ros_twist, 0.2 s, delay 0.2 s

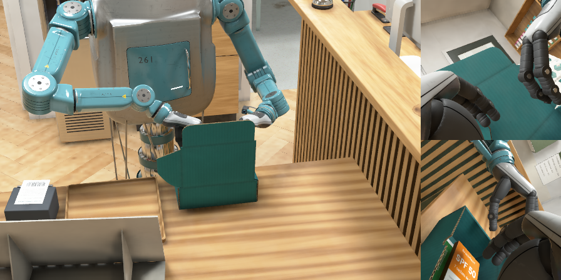R 416 42 923, 35 17 -92, 23 94 26, 37, tips 16 23 124, 21 73 125, 4 76 125. L 458 150 939, 47 -58 -67, -52 44 -74, 33, tips 15 -24 124, 21 -70 125, 4 -73 125. Base. Camera 1937 -327 1913, -83 22 -52, 27 96 -1

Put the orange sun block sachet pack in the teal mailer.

right_twist: {linear: {x: -0.012, y: -0.093, z: 0.039}, angular: {x: 0.62, y: 0.21, z: -0.23}}
right_gripper: {position: 0.046}
right_thumb: {thumb_x: 0.000, thumb_y: 0.000, thumb_z: 0.000}
right_index: {index_x: 0.000, index_y: 0.000, index_z: 0.000}
right_middle: {middle_x: 0.000, middle_y: 0.000, middle_z: 0.000}
left_twist: {linear: {x: -0.022, y: 0.035, z: -0.027}, angular: {x: 0.60, y: -0.21, z: -0.31}}
left_gripper: {position: 0.033}
left_thumb: {thumb_x: 0.000, thumb_y: 0.000, thumb_z: 0.000}
left_index: {index_x: 0.000, index_y: 0.000, index_z: 0.000}
left_middle: {middle_x: 0.000, middle_y: 0.015, middle_z: 0.005}
cmd_vel: {linear: {x: 0.000, y: 0.000}, angular: {z: 0.00}}
